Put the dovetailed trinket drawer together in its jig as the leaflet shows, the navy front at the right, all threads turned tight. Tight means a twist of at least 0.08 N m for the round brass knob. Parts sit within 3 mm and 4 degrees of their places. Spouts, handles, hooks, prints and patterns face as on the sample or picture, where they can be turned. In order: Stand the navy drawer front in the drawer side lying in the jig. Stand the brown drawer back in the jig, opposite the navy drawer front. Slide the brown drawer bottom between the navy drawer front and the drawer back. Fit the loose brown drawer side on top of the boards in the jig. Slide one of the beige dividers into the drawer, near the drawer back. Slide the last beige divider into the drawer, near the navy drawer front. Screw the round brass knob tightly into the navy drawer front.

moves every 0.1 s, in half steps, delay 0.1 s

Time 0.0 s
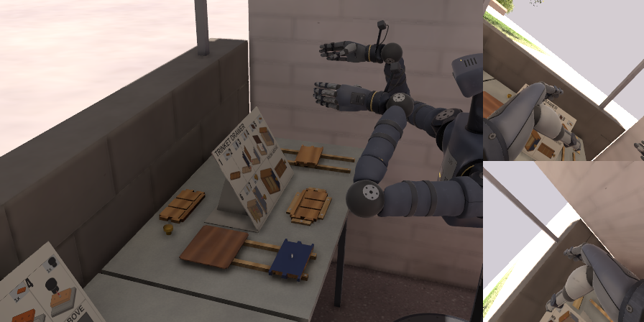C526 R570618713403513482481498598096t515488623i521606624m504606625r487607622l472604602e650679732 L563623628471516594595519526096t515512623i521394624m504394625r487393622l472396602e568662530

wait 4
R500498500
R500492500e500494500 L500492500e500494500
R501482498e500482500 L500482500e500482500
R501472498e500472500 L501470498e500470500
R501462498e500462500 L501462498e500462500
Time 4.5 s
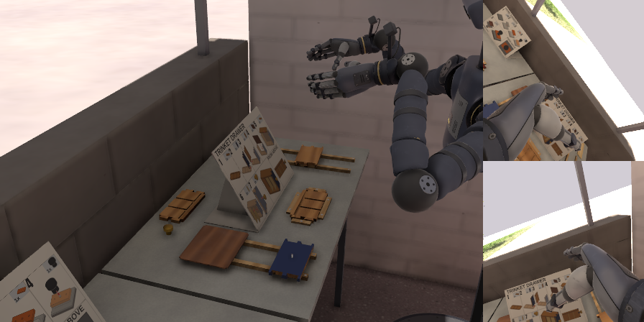C526 R561620685428550452435477573096t515488623i521606624m504606625r487607622l472604602e659657727 L550598581460520590587476544096t515512623i521394624m504394625r487393622l472396602e586636490

R480582450520474487500 L478536416506488479500
R481582446520476487500 L478538416506490479500
R479580442520476490500 L482544417502492481500e588494436
R477574440520478493500 L486548422497494488500
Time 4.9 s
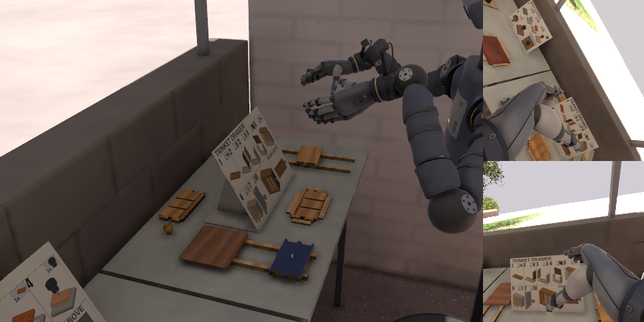C526 R557639673444565448420475555096t515488623i521606624m504606625r487607622l472604602e657659725 L545606562457523587577460549096t515512623i521394624m504394625r487393622l472396602e601639476

R482560447518482496500 L492544437495498494500
R487548458514486498500 L499540454494500498500e590456457
R489542464511488498500 L502538464492500501500e598412459
R489542462513488500500 L504542468488502503500e610360470
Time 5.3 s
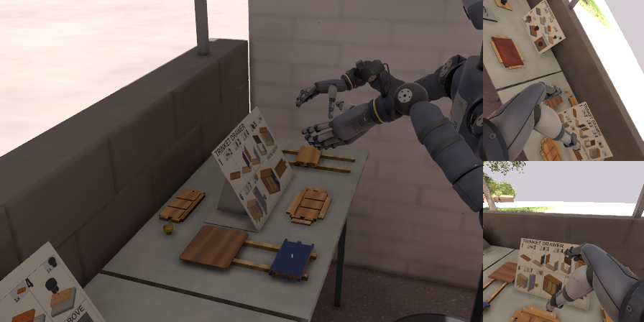C526 R553653661455574450412472539096t515488623i521606624m504606625r487607622l472604602e651665721 L543616548456528585574457552096t515512623i521394624m504394625r487393622l472396602e622633463

R486546455514486501500 L507548468485504506500e600358490
R486548452514486501500 L510552467484506508500e572404504
R482554447516484502500 L510560463482508511500e559442504
R479562434519482502500 L513570460478510516500
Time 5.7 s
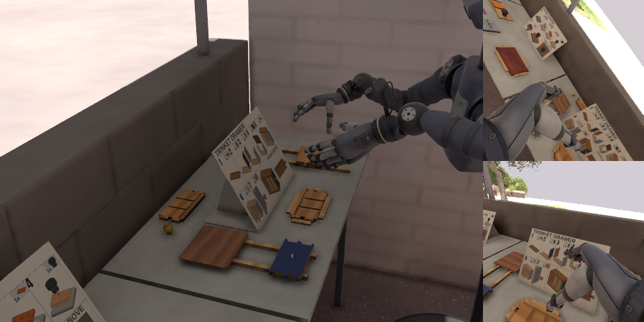C526 R550664652460579454409469526096t515488623i521606624m504606625r487607622l472604602e646670716 L544627541457535583577466554096t515512623i521394624m504394625r487393622l472396602e643607460

R477568428522480501500 L519576462475510516500
R478570426523480502500 L520578463472510517500
R479570427522480504500 L518578463472512517500
R479570427520478503500 L519578464474512518500
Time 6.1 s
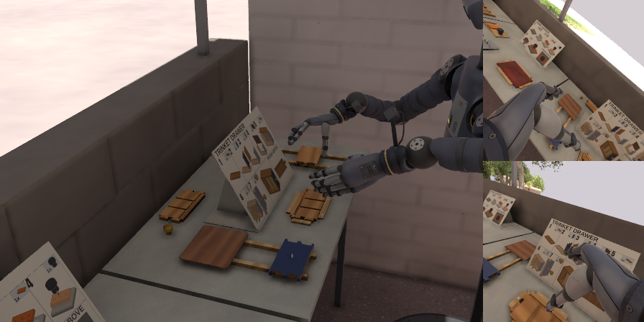C526 R545681634465586463407464504096t515488623i521606624m504606625r487607622l472604602e636679705 L548646531459546578585489551096t515512623i521394624m504394625r487393622l472396602e653604460

R478570429522480501500 L519578464474510518500
R478570429520480503500e462514454 L518578463472510517500
R483556442516484502500 L514566471478510513500
R491532466512490501500 L512542484487506508500
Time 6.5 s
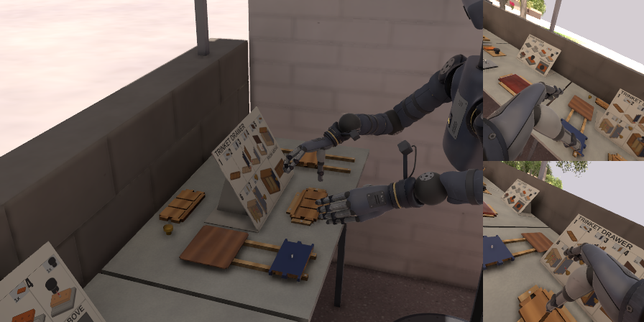C526 R541695621469590471408464486096t515488623i521606624m504606625r487607622l472604602e630682697 L551661523458554573589508545096t515512623i521394624m504394625r487393622l472396602e657612459

R496514485 L506520495493502502500
L503506500
hold
R500500503500500500500
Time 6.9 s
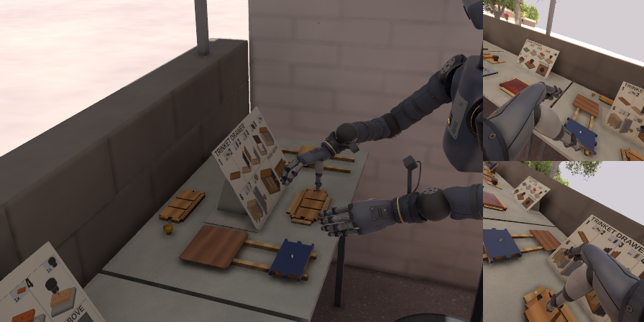C526 R539700616470592474409464480096t515488623i521606624m504606625r487607622l472604602e627682693 L553667521458557570590514542096t515512623i521394624m504394625r487393622l472396602e659616459

hold
hold
hold
hold
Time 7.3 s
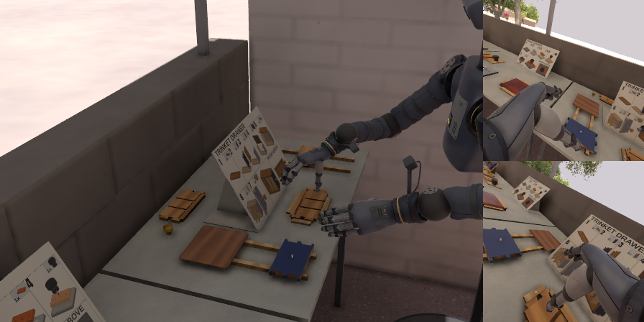C526 R539700616470592474409464479096t515488623i521606624m504606625r487607622l472604602e628682693 L553667521458557570590514542096t515512623i521394624m504394625r487393622l472396602e659616459

R494506508499514494500
R486514515500526490500
R484516515500532490500
R484516515501532488500
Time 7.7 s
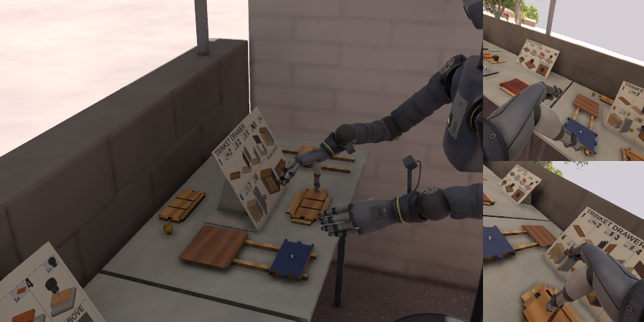C526 R537702618471593478405469492096t515488623i521606624m504606625r487607622l472604602e627684691 L553667521458557570590514542096t515512623i521394624m504394625r487393622l472396602e659616459

R484516518501532488500
R484516518501532488500
R485516516501532488500
R482514517501532488500
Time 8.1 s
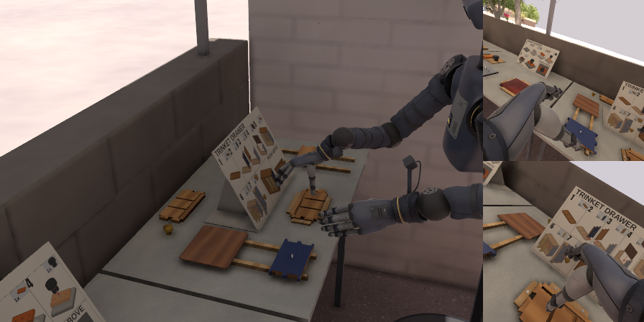C526 R534706622475596485404478516096t515488623i521606624m504606625r487607622l472604602e625687683 L553667521458557570590514542096t515512623i521394624m504394625r487393622l472396602e659616459

R482514517501532488500e480498470
R485514516500530490500
R489512512500520493500
R495508506501512496500
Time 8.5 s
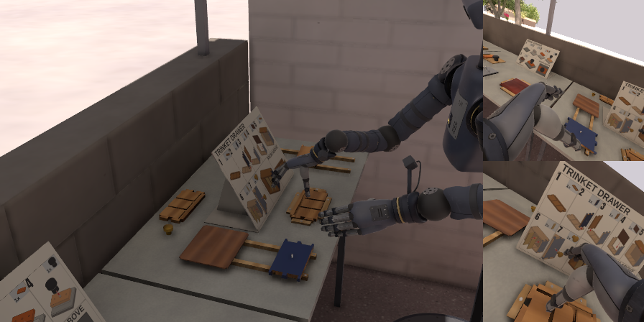C526 R531709626480598490408486537096t515488623i521606624m504606625r487607622l472604602e621687675 L553667521458557570590514542096t515512623i521394624m504394625r487393622l472396602e659616459

R498502503
hold
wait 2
B500500503
B500500514
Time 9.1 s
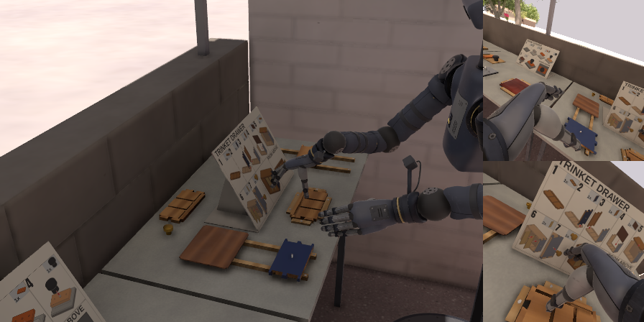C526 R530710627481598491410486541096t515488623i521606624m504606625r487607622l472604602e620687673 L553667521458557570590514542096t515512623i521394624m504394625r487393622l472396602e659616459

B500500529
L502500497 B500500543
R501498496 L504500495 B500500554
B500500562
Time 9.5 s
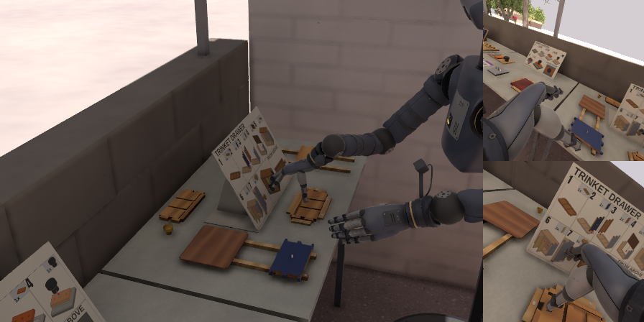C526 R528710615482598489407487533096t515488623i521606624m504606625r487607622l472604602e614687669 L559667512453558567586514549096t515512623i521394624m504394625r487393622l472396602e669616458

L501500498 B500500568
R500500500 B500500571
B500500571
B500500567
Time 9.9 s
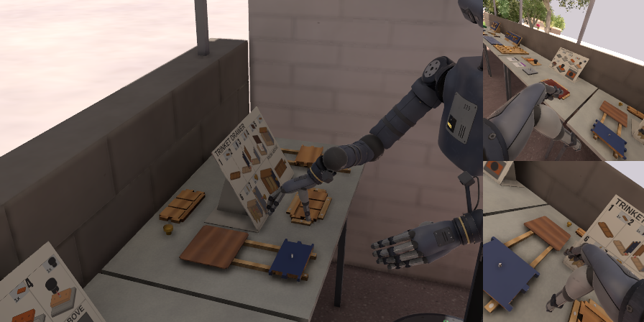C526 R527710580485598485401487511096t515488623i521606624m504606625r487607622l472604602e597687650 L581667486439557554573514567096t515512623i521394624m504394625r487393622l472396602e705616461

B500500560
B500500550
B500500538
B500500525
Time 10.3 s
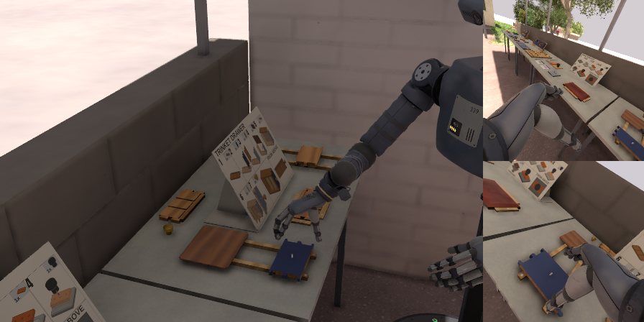C526 R531710556487598483401486495096t515488623i521606624m504606625r487607622l472604602e590687639 L600667472431557544561514578096t515512623i521394624m504394625r487393622l472396602e722616466

R499500504 L498500503 B500500511
hold
L498500503
R499500502
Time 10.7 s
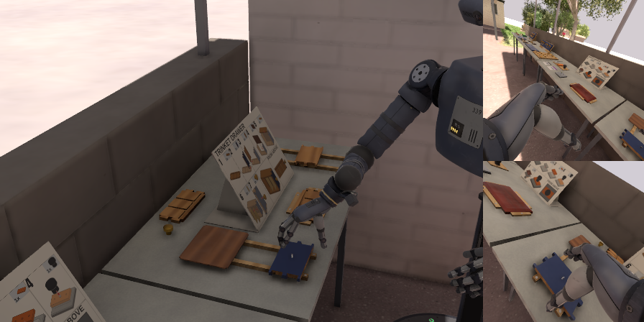C526 R533710550488598483401486490096t515488623i521606624m504606625r487607622l472604602e588687635 L605667469429557540557514581096t515512623i521394624m504394625r487393622l472396602e728616468

hold
hold
R490508503504514495500
R478516506506530489500
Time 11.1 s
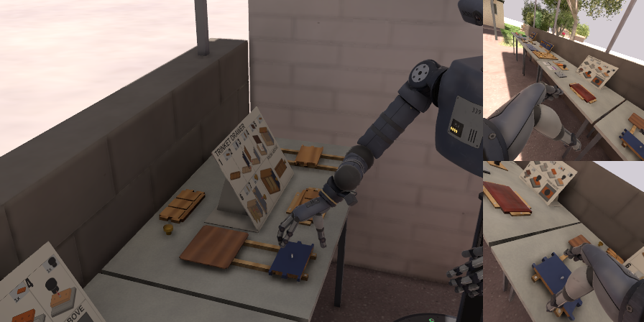C526 R533710550488598483401486490096t515488623i521606624m504606625r487607622l472604602e588687636 L605667470429557540557514581096t515512623i521394624m504394625r487393622l472396602e728616468

R474518505506534489500
R476518505506534489500
R475518506506534489500
R475514506507532490500
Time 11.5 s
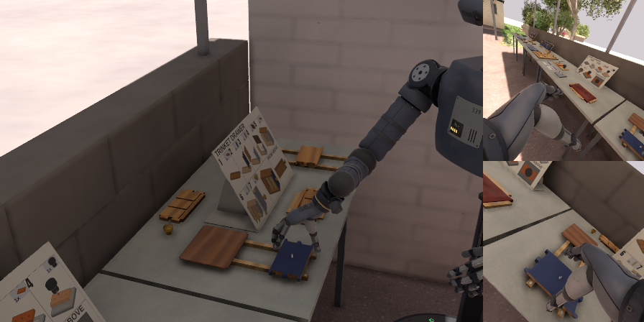C526 R528714552493599489401495514096t515488623i521606624m504606625r487607622l472604602e588686626 L605667470429557540557514581096t515512623i521394624m504394625r487393622l472396602e728616468

R484510505506522492500
R492506501502512497500
R496504502501506498500
hold
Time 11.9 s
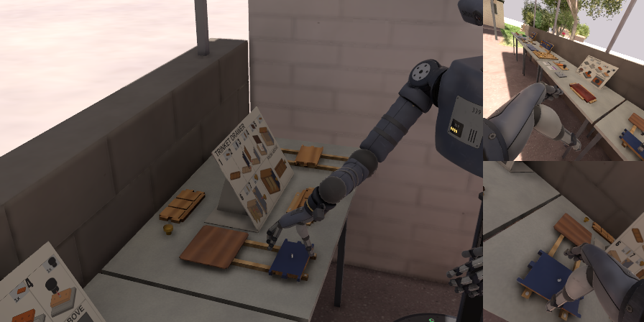C526 R524716553497600493405500531096t515488623i521606624m504606625r487607622l472604602e587683619 L605667470429557540557514581096t515512623i521394624m504394625r487393622l472396602e728616468

hold
hold
R502518504
R504536508500502500500
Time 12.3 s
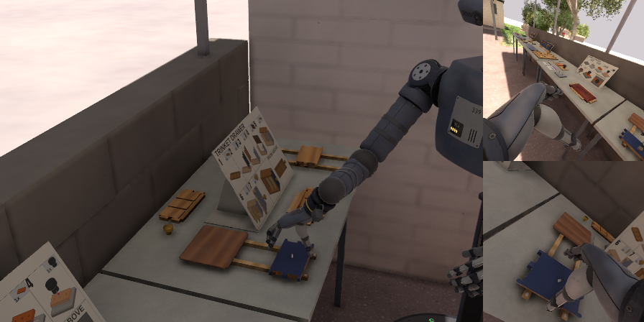C526 R524717553498600493405500532096t515488623i521606624m504606625r487607622l472604602e587683618 L605667470429557540557514581096t515512623i521394624m504394625r487393622l472396602e728616468

R504536508
R502526501
R500522500
R501518498
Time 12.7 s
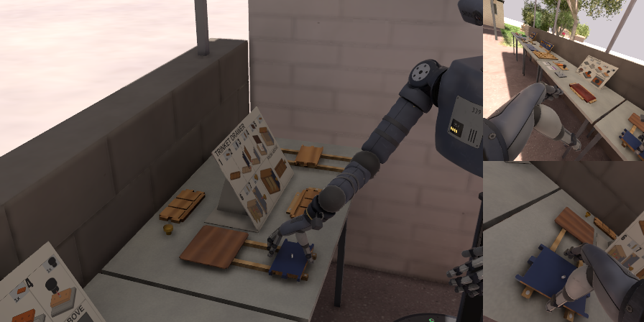C526 R524724554498600494406500533096t515488623i521606624m504606625r487607622l472604602e589685619 L605667470429557540557514581096t515512623i521394624m504394625r487393622l472396602e728616468

R500510500
hold
hold
R500500500
Rt500504501i500496501m500496500r500496500l500497502
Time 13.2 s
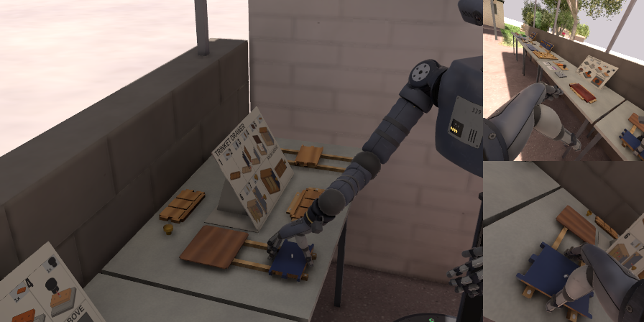C526 R524726554498600494406500533096t515488623i521606624m504606625r487607622l472604602e589686619 L605667470429557540557514581096t515512623i521394624m504394625r487393622l472396602e728616468

Rm500495500r500495500
Ri500495501m500495500r500495500l500497502
Rt500504501i500494500m500495500r500495500l500496502
Rt500502500m500495500r500495500
Ri500496500m500495500r500495500l500497501
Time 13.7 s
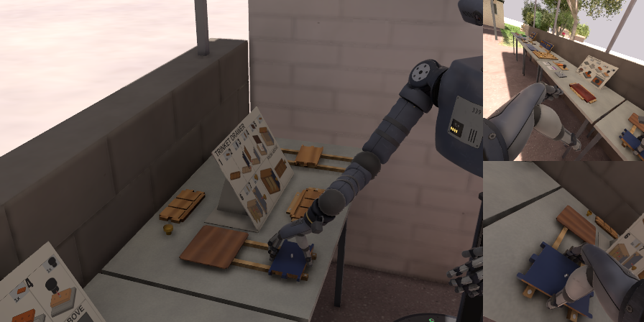C526 R525726554498600494406500533093t515492624i521599626m504601625r488601622l472600604e589686619 L605667470429557540557514581096t515512623i521394624m504394625r487393622l472396602e728616468

Ri500501500m500495500r500495500
Rm500495500r500495500
Rt500503501i500499500m500499500r500495500l500495502
Rt500514502i500493501m500498500r500499500
Rt500525502i500488501m500496500r500498500
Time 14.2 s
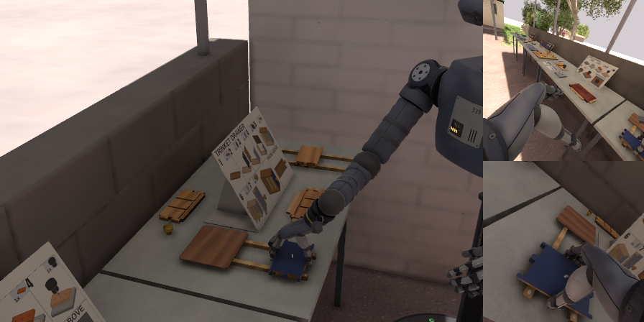C526 R524726554498600494406500533090t515492624i521598625m504595625r488594622l472597606e589686619 L605667470429557540557514581096t515512623i521394624m504394625r487393622l472396602e728616468

Rt500532501i500485501m500493500r500497500
Rt500529501m500492500r500495501
Rt499528501i499484501m500491500l501499501
hold
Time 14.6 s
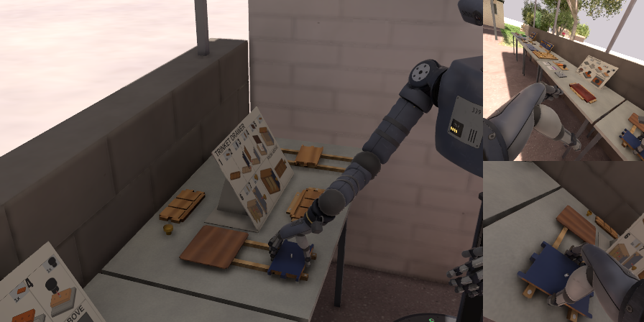C526 R524726554498600494406500533085t516496625i521596625m504596625r487595622l472592608e589686619 L605667470429557540557514581096t515512623i521394624m504394625r487393622l472396602e728616468

Rr501496500
hold
hold
Lt517491502i501493497m500497500
Lt548461497i502480490m500484497r499493498l499498499
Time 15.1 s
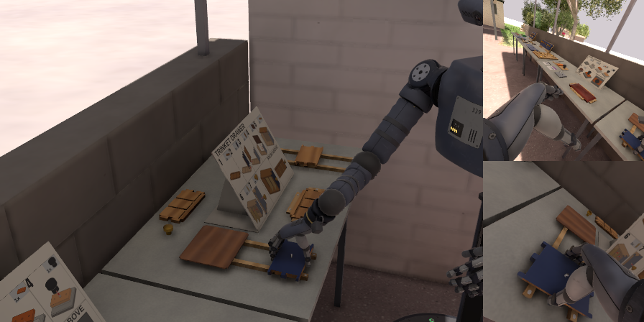C526 R524726554498600494406500533085t516496625i520596625m504596625r488595621l473592608e589686619 L605667470429557540557514581096t518511624i521393624m504393625r487393622l472396602e728616468

Lt560431479i504471482m500471491r498479491l496494496
Lt539411459i505469476m500462482r496474486l492488490
Lt500420455m500470481r496473481l491486487
Lt481449470r497483486l492487486
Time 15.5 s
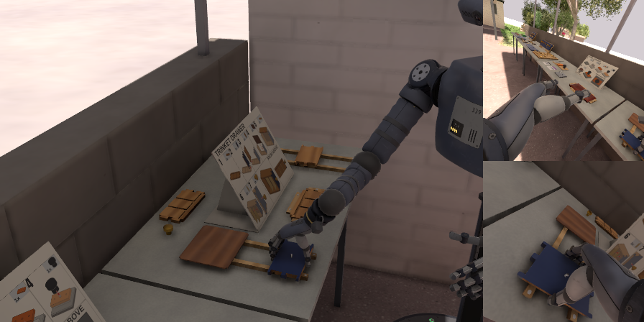C526 R524726554498600494406500533085t516496625i520596625m504596625r488595621l473592608e589686619 L605667470429557540557514581058t581434596i525364605m504358613r485370611l467389598e728616468

Lt481477487m501493492r499489490l495491490
Lt489492497i500496495r499495495
R500494500 L496498505498502499500t493496499
R500472500t498527501i500484501m501491500r500495501e489492504 L480494523493510500500
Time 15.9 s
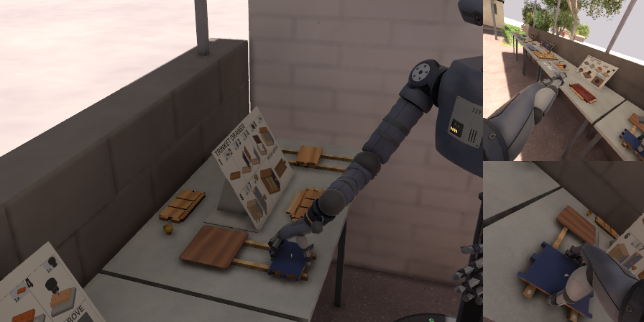C526 R525726554498600494406500533085t516496625i520596625m504596625r488595621l473592608e589686619 L605667470429558540557514581030t559398576i526360601m505347602r482356598l461380589e728616468

R502448501497498500500 L464490545487520500500t498498499
R508444509487494500500 L456486555483524500500
R517454518476492499500 L456486555482524501500t499499500
R523468522468490499500e512524567 L456486555482522501500t498499500
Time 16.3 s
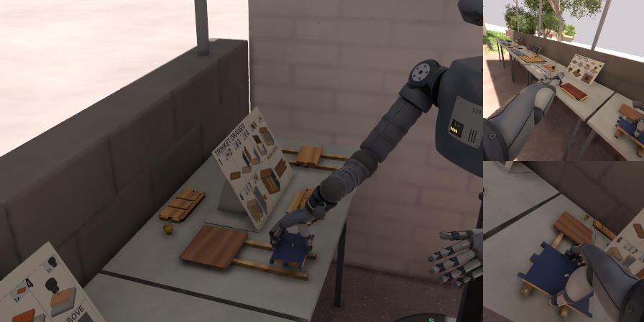C526 R526716555498599487405502530085t514496624i521596625m504596625r487595622l473592608e588685622 L598665479435562544569522569028t556396575i526359601m505347601r482355598l461380589e721616464

R524478521467488500500e514522575 L456484555483522500500t501500500
R524482521466488499500t500528501r500496500e521522573 L456484555483524500500t501500500
R524482521466488499500 L456486555483524500500
R524482521466488499500 L458488553483524500500t501500500
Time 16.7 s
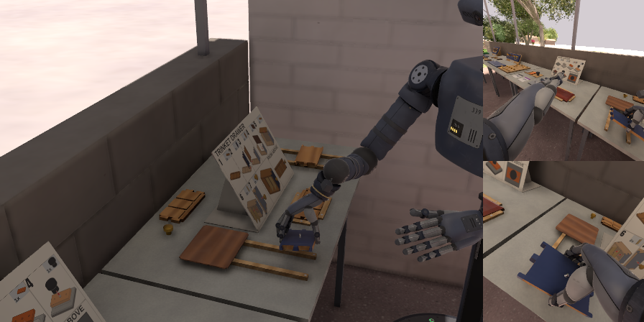C526 R531711558500592462402508520085t514496624i521596625m504596625r487595622l473592608e592690638 L588662492443568546580530553028t557396574i526359601m505347601r482355598l461380588e710619458

R524482521466488499500 L458492553482524501500
R524484521466488499500 L459498552480524503500t499500500
R524484521467488500500 L462506551480524503500
R524484521467488500500t501527501m500491500 L466518549480522503500
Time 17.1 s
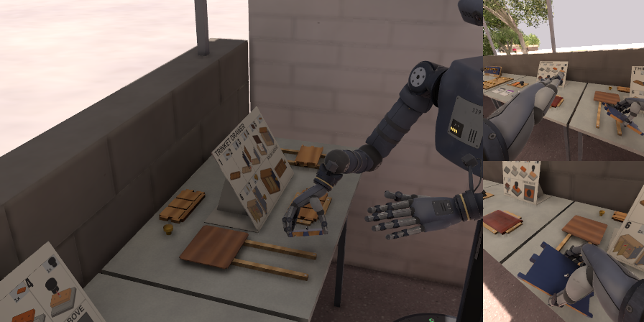C526 R538706562506577437401512506085t514496624i521596625m504596625r487596622l473592608e602695655 L578662505453575546588538529028t556396574i526359601m505347601r482355598l461380588e694631454

R523484520466488499500 L470528547481522506500
R523486520466488499500 L472538547482522507500
R526486519466488499500 L475548544481520508500
R526486519466486499500e524486561 L478558543481520508500
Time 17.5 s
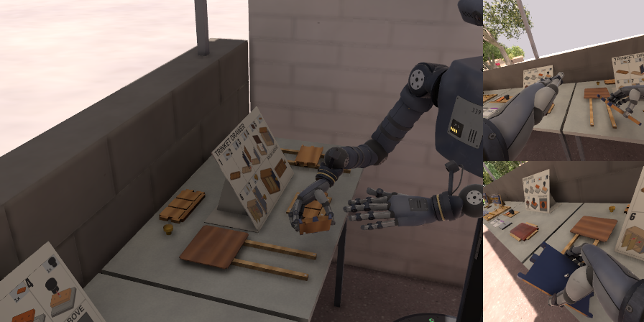C526 R543702565511561422401513495085t514496624i521596625m504596625r487595622l473592608e608695664 L572669514456579543589544511028t556397574i526359601m505347601r482355598l461379588e685637454

R524484518466486499500e517480560 L480562540483522510500
R521484518466488499500e514476558 L480566540482522511500
R522486517466488499500e505470556 L481566538482520511500
R524488515468488499500t502527501m500491500e495464554 L484560535486518509500l499498497
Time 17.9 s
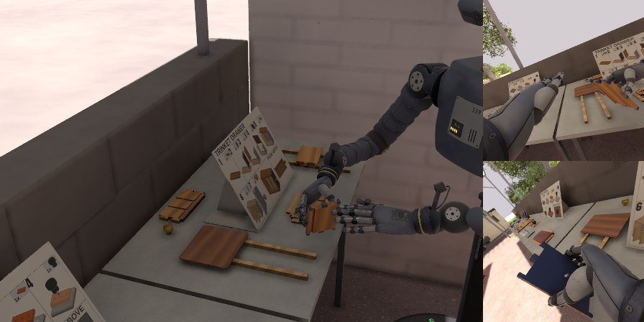C526 R549698569520539410402510482085t514496624i521596625m504596625r487595622l473592608e613691677 L568683523457581539586551490028t556397574i526359601m505347601r482355598l461379588e676646456

R520488513473490500500e487462548 L483554532487516508500
R518488513474492501500e493474532 L484552531487514508500
R516490512476492499500e521506506 L487550528487514508500
R516490512477492498500e548534479 L488546526487514508500
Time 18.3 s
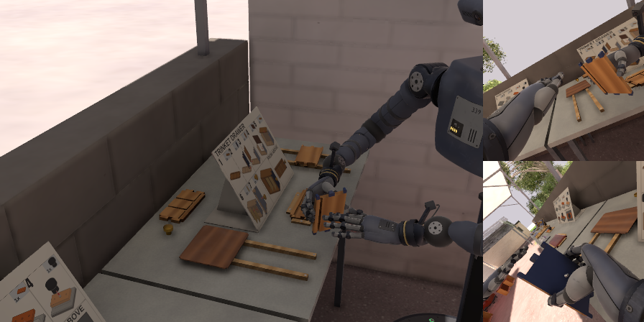C526 R553695572527517405404504473085t515496624i521596625m504596625r487595622l473592608e613685687 L564697531456583535579554472029t556397574i526359601m505347601r482355598l460379588e667656460

R520486510473490500500e566548459 L486548529486516509500
R523486512467488500500 L485560536484518508500
R520488513470490500500 L486554532487516508500
R511490508482494501500 L490534520491512506500
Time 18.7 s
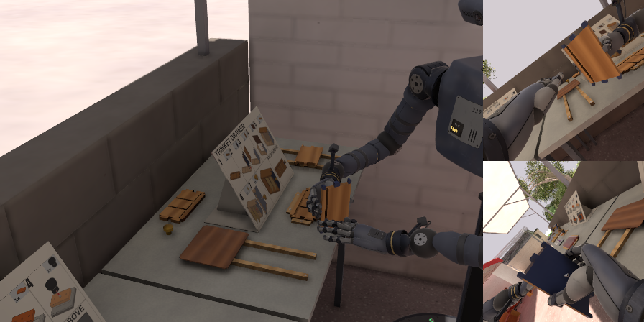C526 R558692575534499406406499466085t515496624i521596625m504596625r487595622l473592608e624693679 L561708537455584532572555458029t556397574i526359600m505347601r482355598l460379588e661660463

R506494505492496501500 L496516509
L498504503
L500500500500500500500
hold
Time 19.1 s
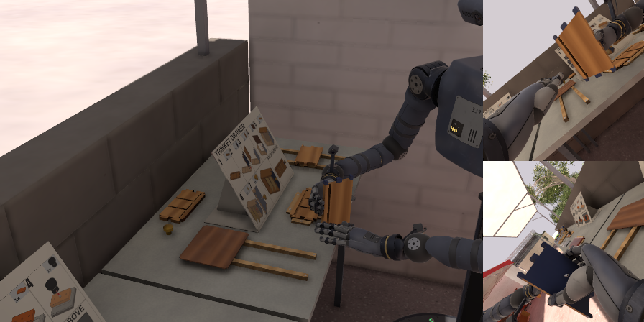C526 R559691576536493407407496464085t515496624i521596625m504596625r487595622l473592608e629696675 L560711539455584531569555453029t556397574i526359600m505347601r482355598l460379588e658662465

L500500500
B501500497
B502500489
B504500477
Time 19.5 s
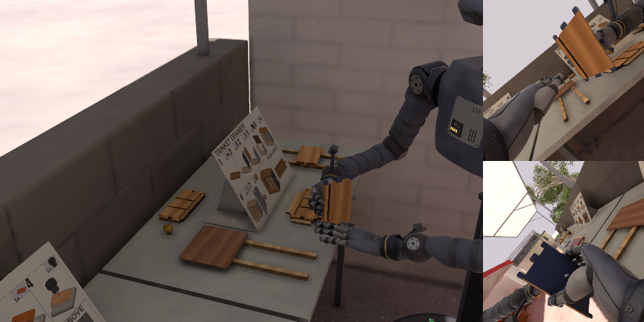C526 R559690576536493407407496465085t515496624i521596625m504596625r487595622l473592608e629696676 L559711540455584531569555453029t556397574i526359600m505347601r482355598l460379588e657662465

B507500465
L498500503 B509500455
L498500503 B510499446
R499500502 B512499438
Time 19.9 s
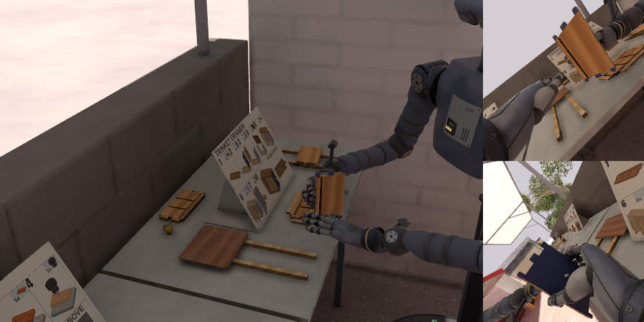C526 R554691592522493403403496478085t515496624i521596625m504596625r487595622l473592608e637696680 L549711556460584537562555444029t556397574i526359600m505347601r482355598l460379588e635662468

B513499432
R500500503 B514499428
L500500503 B515499425
B515499425
